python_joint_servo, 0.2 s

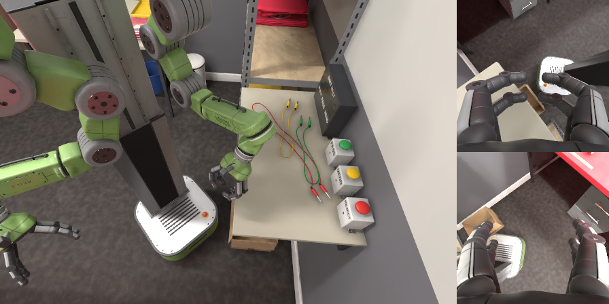R joints 99 -55 65 90 96 -146 53, 192 -391 89, 59 14 -79, 15 -99 -7, 126, tips 18 -74 147, 18 74 147, -18 74 147, -18 -74 147. L joints 4 -46 69 84 82 -137 64, 358 96 102, -1 -48 -88, -99 -11 7, 20, tips 18 20 130, 18 -16 129, -18 -16 129, -18 16 129. Torso joints 840. Base. Camera 602 -109 776, -42 39 -82, 65 76 2
right.servo_j([1.729, -0.966, 1.135, 1.579, 1.669, -2.544, 0.921])
right.gripper.move(0.126)
right.move_thumb(0.018, -0.074, 0.147)
right.move_index(0.018, 0.074, 0.147)
right.move_middle(-0.018, 0.074, 0.147)
right.move_ring(-0.018, -0.074, 0.147)
left.servo_j([0.072, -0.805, 1.209, 1.458, 1.427, -2.384, 1.114])
left.gripper.move(0.020)
left.move_thumb(0.018, 0.020, 0.130)
left.move_index(0.018, -0.016, 0.129)
left.move_middle(-0.018, -0.016, 0.129)
left.move_ring(-0.018, 0.016, 0.129)
torso.move(0.840)
base.move(0.000, 0.000, 0.000)

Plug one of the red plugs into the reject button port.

right.servo_j([1.728, -0.966, 1.134, 1.579, 1.668, -2.543, 0.920])
left.servo_j([0.123, -0.765, 1.236, 1.392, 1.464, -2.433, 1.106])
left.gripper.move(0.022)
left.move_thumb(0.018, 0.019, 0.131)
left.move_index(0.018, -0.019, 0.131)
left.move_middle(-0.018, -0.019, 0.131)
left.move_ring(-0.018, 0.019, 0.131)
